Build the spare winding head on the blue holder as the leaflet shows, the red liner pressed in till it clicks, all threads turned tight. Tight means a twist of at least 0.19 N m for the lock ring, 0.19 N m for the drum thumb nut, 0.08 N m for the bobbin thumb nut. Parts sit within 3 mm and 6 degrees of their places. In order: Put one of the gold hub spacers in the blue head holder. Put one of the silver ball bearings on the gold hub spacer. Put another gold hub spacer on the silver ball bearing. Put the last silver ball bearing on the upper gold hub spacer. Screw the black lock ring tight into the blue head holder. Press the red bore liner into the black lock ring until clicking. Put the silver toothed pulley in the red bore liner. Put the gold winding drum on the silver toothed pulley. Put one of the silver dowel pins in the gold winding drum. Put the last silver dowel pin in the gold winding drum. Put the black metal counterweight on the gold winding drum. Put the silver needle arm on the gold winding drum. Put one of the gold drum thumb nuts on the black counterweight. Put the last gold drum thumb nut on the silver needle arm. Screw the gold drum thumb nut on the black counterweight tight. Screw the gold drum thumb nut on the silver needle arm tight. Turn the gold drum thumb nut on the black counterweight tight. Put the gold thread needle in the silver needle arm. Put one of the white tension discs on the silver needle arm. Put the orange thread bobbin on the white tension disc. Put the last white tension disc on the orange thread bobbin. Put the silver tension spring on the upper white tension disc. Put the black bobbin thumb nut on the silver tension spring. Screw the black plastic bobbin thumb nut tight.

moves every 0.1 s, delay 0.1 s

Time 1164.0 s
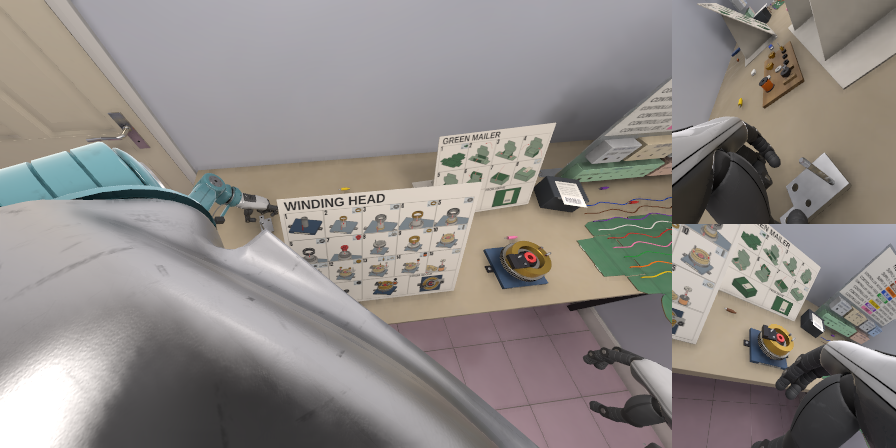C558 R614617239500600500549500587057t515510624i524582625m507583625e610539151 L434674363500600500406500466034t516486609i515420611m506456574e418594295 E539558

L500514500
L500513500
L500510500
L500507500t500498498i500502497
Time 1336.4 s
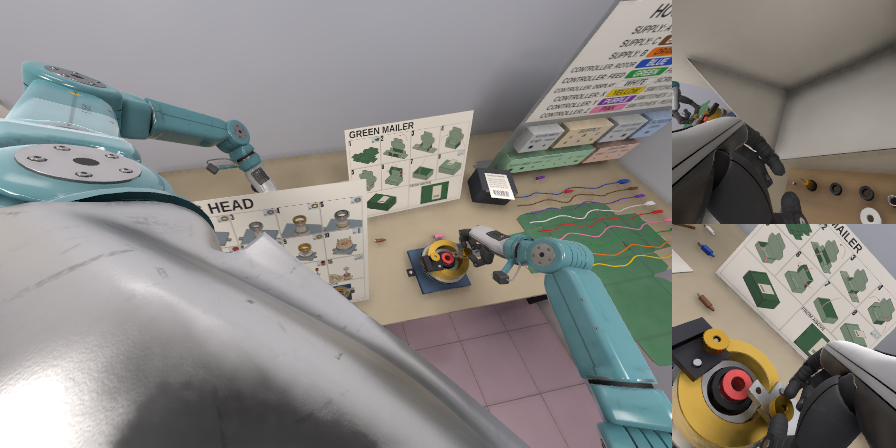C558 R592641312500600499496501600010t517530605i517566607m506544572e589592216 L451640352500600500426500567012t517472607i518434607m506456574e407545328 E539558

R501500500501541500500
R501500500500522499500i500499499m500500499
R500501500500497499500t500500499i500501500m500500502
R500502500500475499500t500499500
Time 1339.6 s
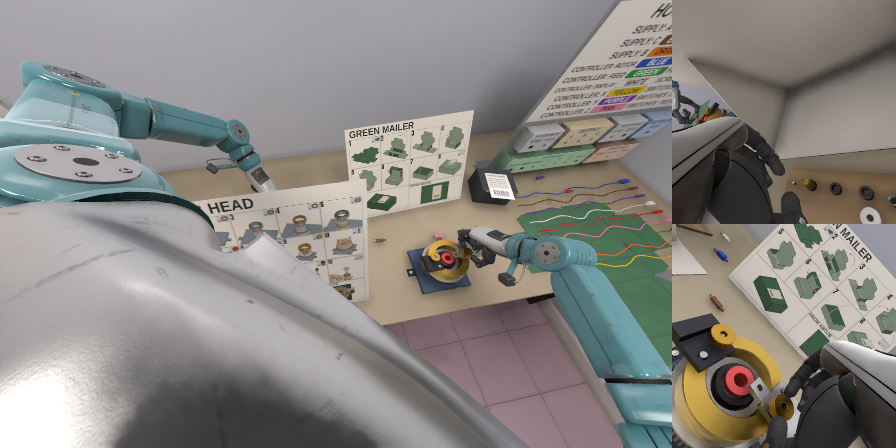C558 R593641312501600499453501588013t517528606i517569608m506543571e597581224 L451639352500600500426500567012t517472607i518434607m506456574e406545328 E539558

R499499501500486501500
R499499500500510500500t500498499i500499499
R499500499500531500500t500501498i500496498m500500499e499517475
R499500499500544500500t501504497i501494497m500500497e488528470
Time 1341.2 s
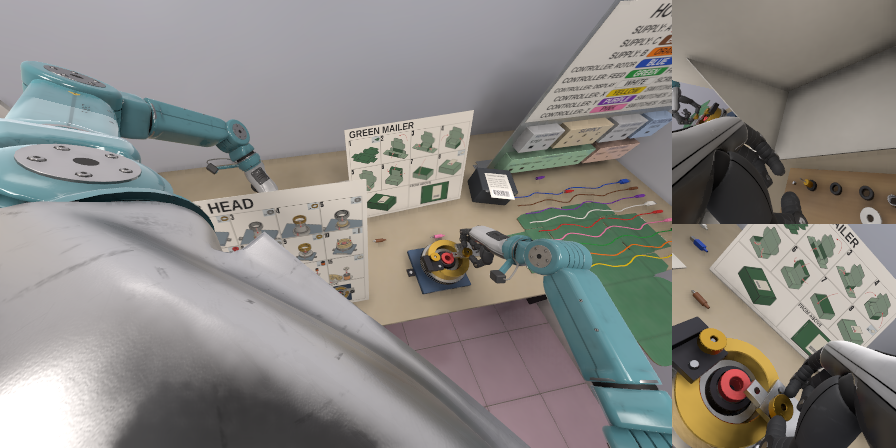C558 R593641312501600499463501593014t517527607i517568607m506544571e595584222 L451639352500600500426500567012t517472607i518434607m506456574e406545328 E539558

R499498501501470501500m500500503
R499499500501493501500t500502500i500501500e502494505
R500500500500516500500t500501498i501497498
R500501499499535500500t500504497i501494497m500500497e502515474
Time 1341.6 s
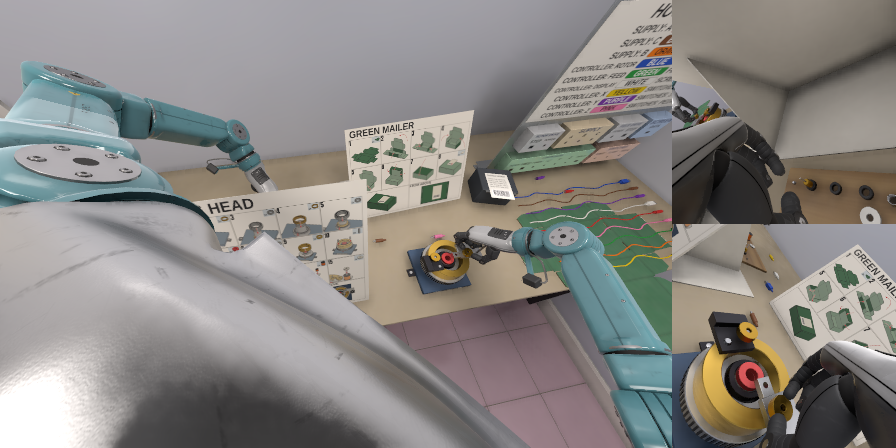C558 R593641312500600500439500580010t518530607i517567608m506544574e596581225 L451640352500600500426500567012t517472607i518434607m506456574e407545328 E539558

R499501499500545500500t501507496i502491496
R500500499500549500500i501493497m500500497
R500500499501551500500i501492497m500500497
R500499500501547500500t501508497m500500497
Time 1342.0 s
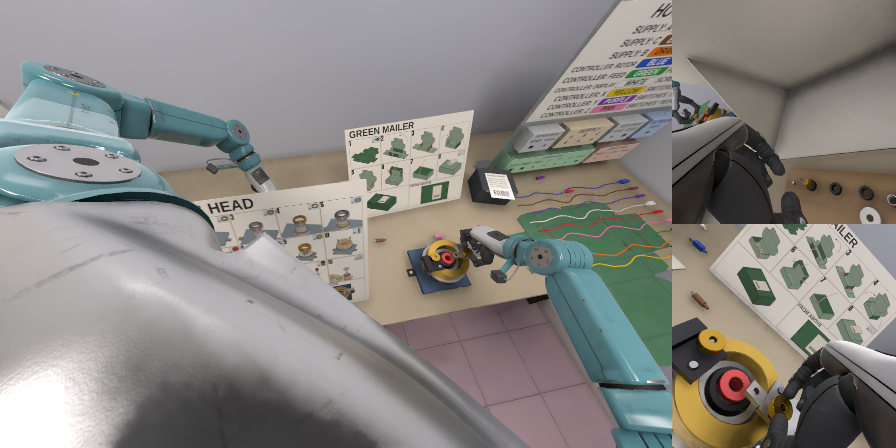C558 R592641312500600499499501600009t517530606i518565607m506544571e592589216 L451639352500600500426500567012t517472607i518434607m506456574e406545328 E539558

R500499500501538500500m500500497
Rt501504498i501496498m500500499
R500500501500495499500t500500499i500500499m500500502
R500500501500473499500t500499500i500501500
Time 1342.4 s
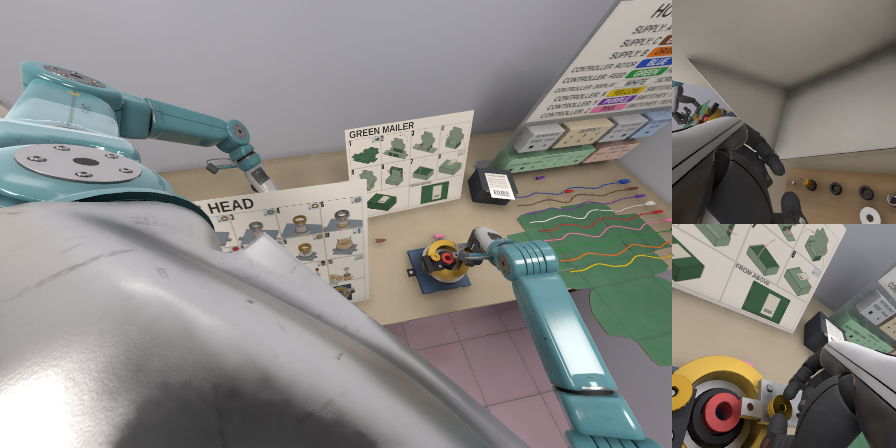C558 R592641312500600500539500592009t518530606i518565607m506544568e587593216 L451639352500600500426500567012t517472607i518434607m506456574e407545328 E539558

R500500500500458500500t500498500i500503500
R501501500499451500500t500497501i500503500
R501501501500450500500t500497500i500503500
R502500501500452501500t500503500i500498501m500500504
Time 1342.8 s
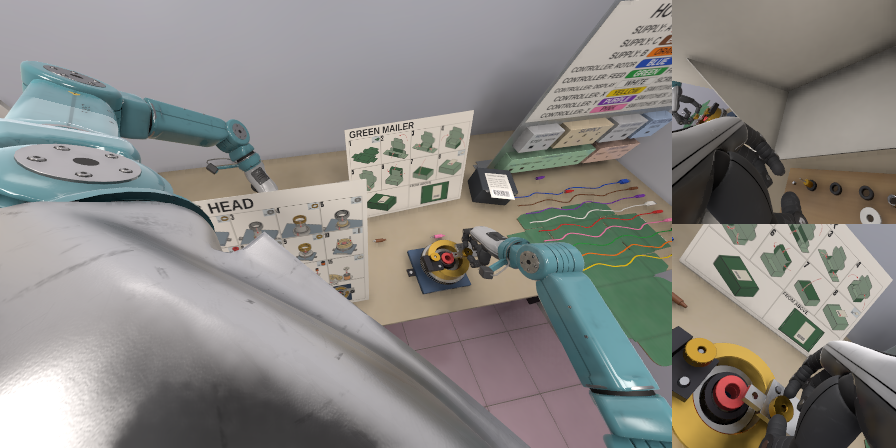C558 R592641312501600499480501598013t518528607i518568607m506544570e597584219 L451639352500600500426500567012t517472607i518434607m506456574e406545328 E539558

R501499501500459501500t500505500i500496501
R500498501500470501500
R499499500500493500500t500502500i500501500
R499500500500516500500t500500498i501497498
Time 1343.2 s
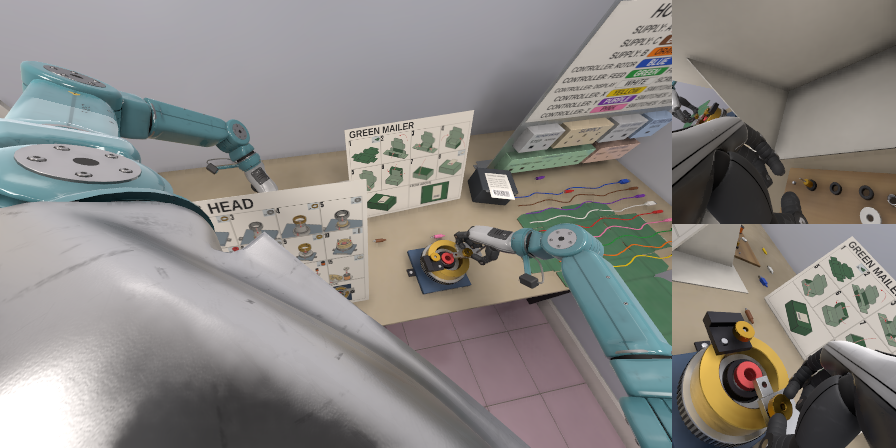C558 R592641312500600500435500576010t518530607i517566608m506543574e597579227 L451639352500600500426500567012t517472607i518434607m506456574e406545327 E539558

R499501499500535500500t500503497i501495497m500500497e496522472
R499501499500546500500t500501498i500496498e485530471
R500500499500552500500t501503499i500497499m500500497
R500500499501554500500m500500497
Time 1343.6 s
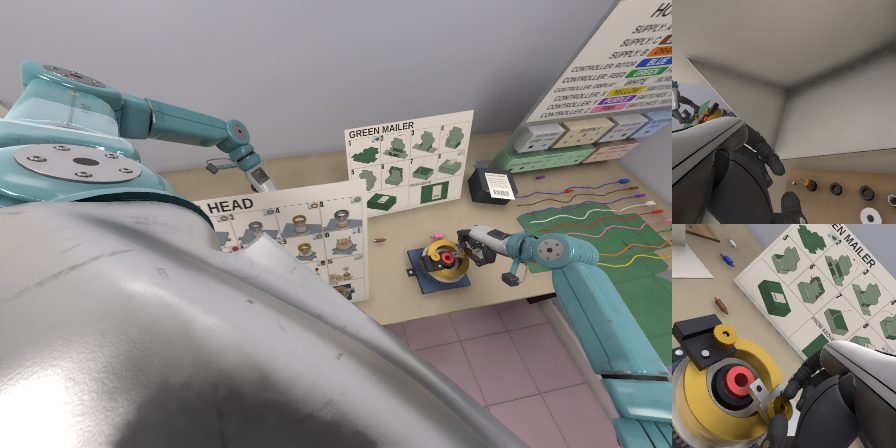C558 R592641312500600499482501598010t517530605i518565607m506544572e592589217 L451639352500600500426500567012t517472607i518434607m506456574e406545328 E539558

R500500500501548499500t501503500
R500500500501537499500
R500500500500515499500t500501500i500499500m500500501
R500501500500490500500t500500499i500501500
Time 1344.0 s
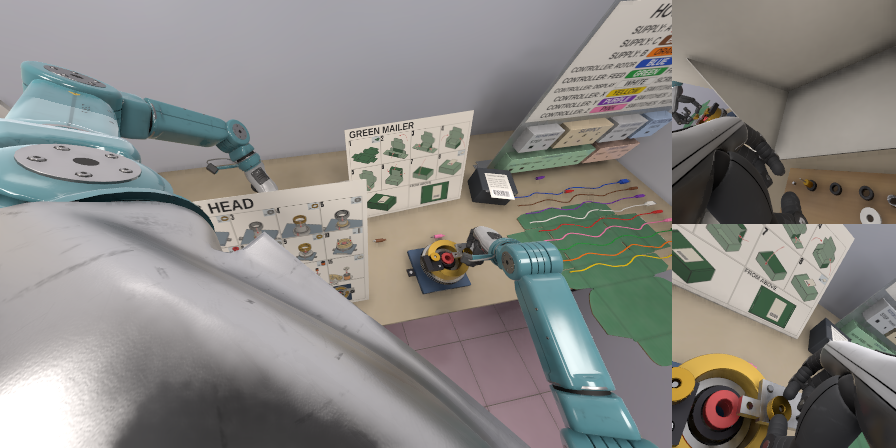C558 R592641312500600500541500591010t517529606i518565607m506544569e584595217 L451639352500600500426500567012t517472607i518434607m506456574e407545328 E539558

R500501500500468500500t500499499i500502500
R500502500500455500500t500498499i500503500
R501501501500449500500t500497500i500503500
R502500501500449500500
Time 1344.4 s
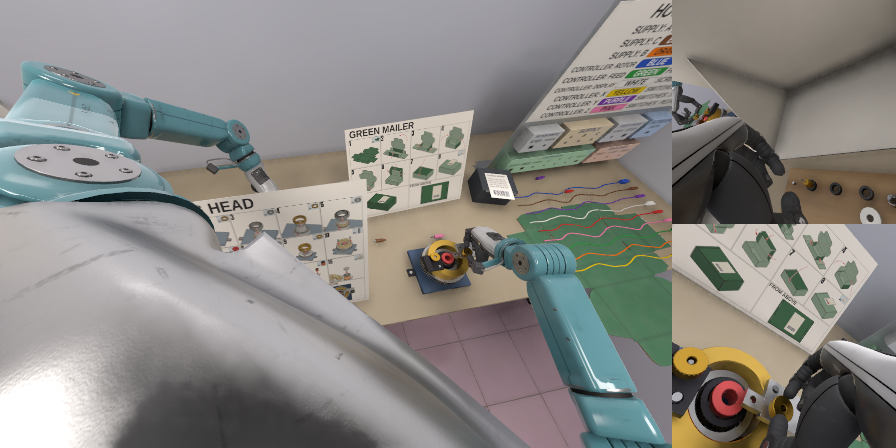C558 R592641312501600499493501600012t517528605i518567607m506544570e594588218 L451639352500600500426500567012t517472607i518434607m506456574e406545328 E539558

R502499501500453500500t500504501i500496501m500500504
R500499501500461501500t500504501i500496501
R499499501500477501500i500496501
R500499500500501500500i500501499
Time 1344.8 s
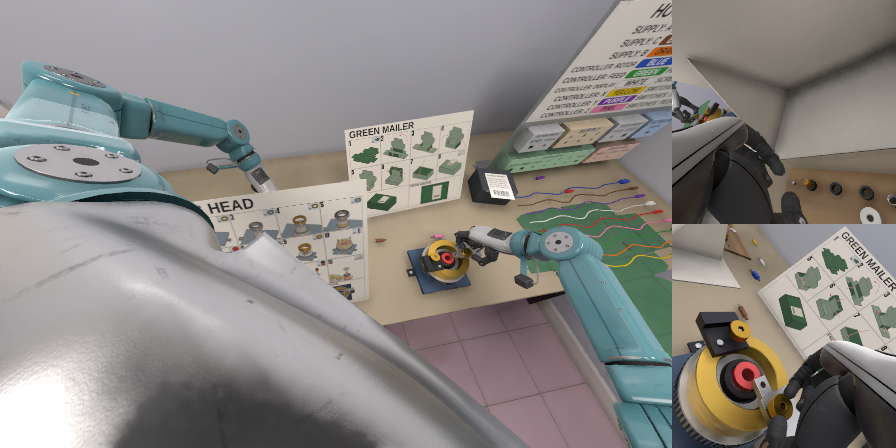C558 R592641312500600500437500578010t517529606i517566608m506543574e595580228 L451639352500600500426500567012t517472607i518434607m506456574e406545328 E539558

R500500499500522500500t500500499i500497498m500500499
R500501499500538500500t500504498i501494497m500500497
R500501499500546500500t501504498i501493498e494521472
R500500499500550500500t501505498i501493498m500500497
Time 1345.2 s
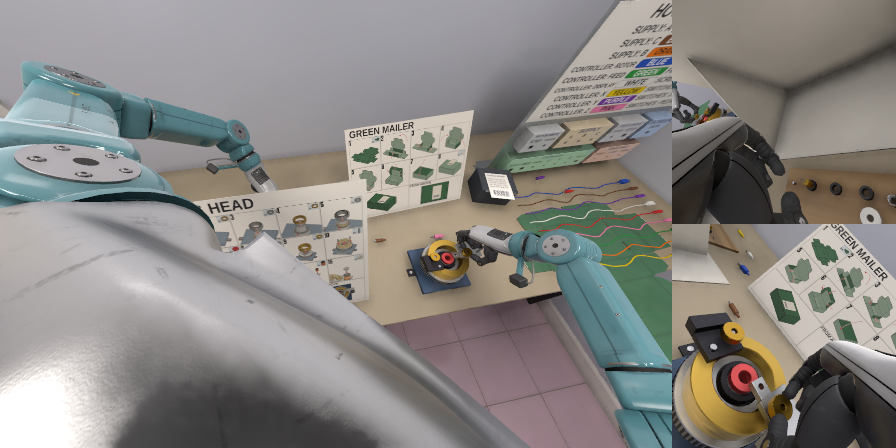C558 R592641312500600499469501595009t517530606i518565607m506544572e595586219 L451639352500600500426500567012t517472607i518434607m506456574e406545328 E539558

R500500499501551500500t501506498m500500497
R500500499501545499500t501507497i501492497m500500497
R500500500501534499500i501493497
R500500500500512500500t500503499i500497499m500500501
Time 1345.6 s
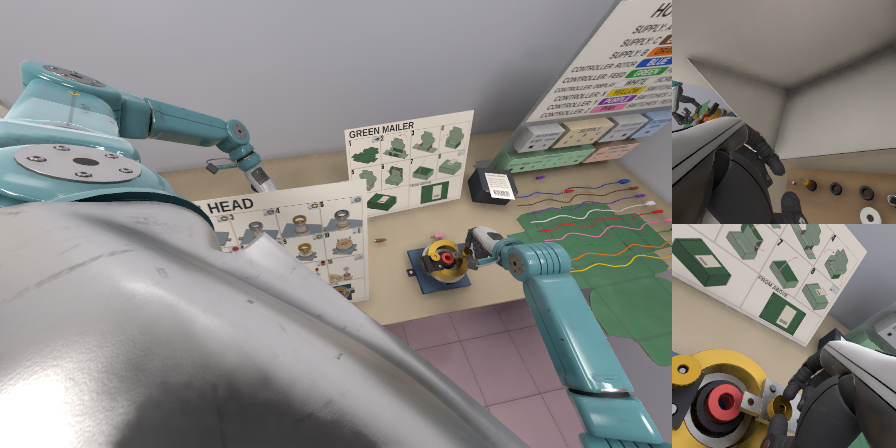C558 R592641312500600500534500594009t517530606i518565608m506544569e585594216 L451639352500600500426500567012t517472607i518434607m506456574e406545328 E539558

R500500500500488500500t500499500i500501500
R500500501500467500500
R500501501499454500500t501500500i500499500m500500505
R501500500500455500500t501504499i501495498m500500503
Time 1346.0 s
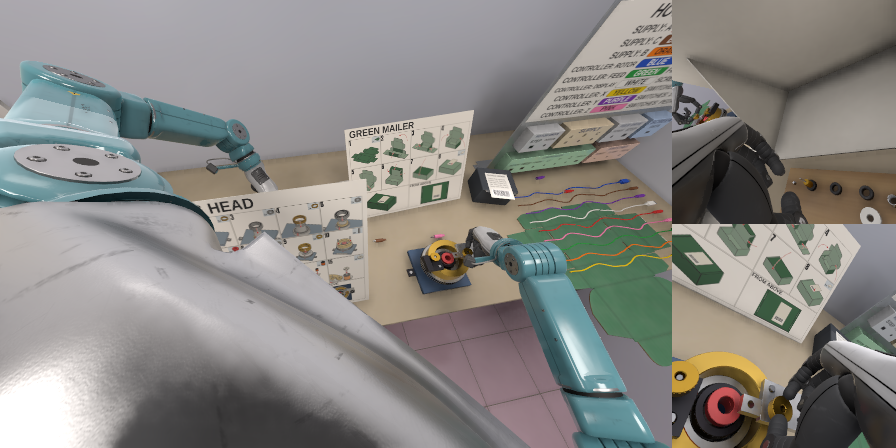C558 R592641312500600500511500599011t517529606i517566608m506544570e593589217 L451639352500600500426500567012t517472607i518434607m506456574e406545328 E539558

R502499501501464500500m500500501
R502500501501477500500m500500497
R501500500t499504499
Rt499505498i501495498m500500497
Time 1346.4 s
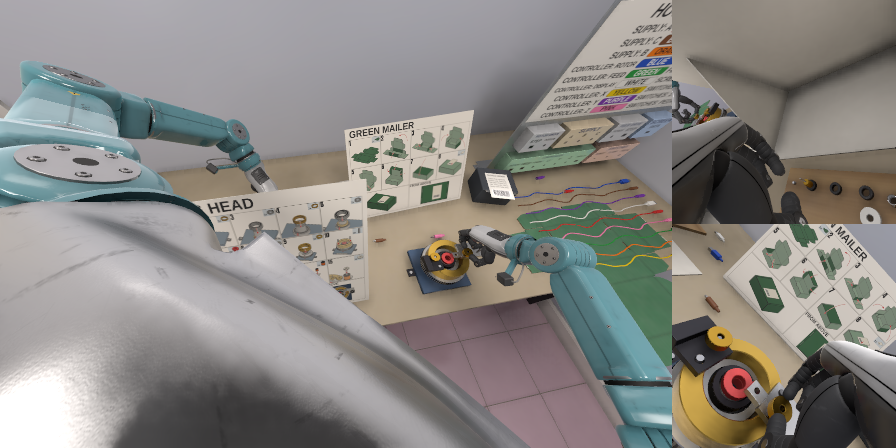C558 R592641312501600500467500594010t519529606i518564608m506544571e597584220 L451639352500600500426500567012t517472607i518434607m506456574e406545328 E539558

Rt499506498m500500497
Ri501494498m500500497
R501500500500498500500t499504498i500496498m500500499
R501500500500493500500t500501500i500499500m500500501
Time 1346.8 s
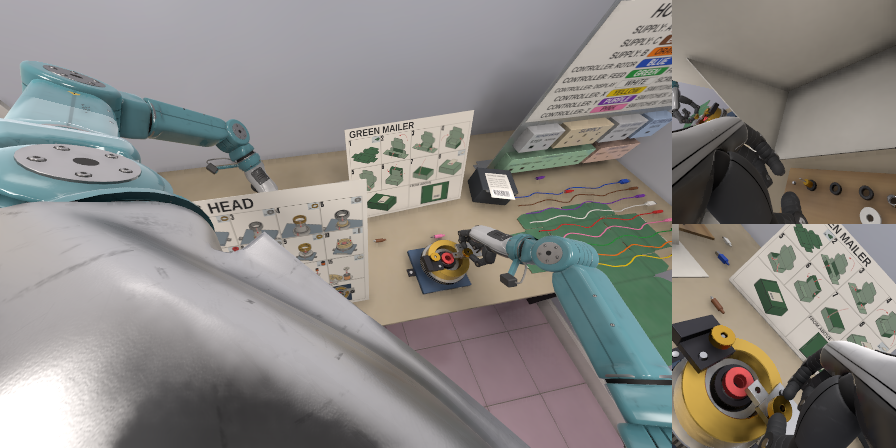C558 R592641312501600500466500594009t518530606i518565608m506544568e597584220 L451639352500600500426500567012t517472607i518434607m506456574e406545328 E539558

R501500501499486500500t500499500i500501500m500500502
R501501501499479500500t500498500i500502500
R500501500500475500500t499502500i500497499m500500505
R499500500500478500500t499504499i500495498m500500503
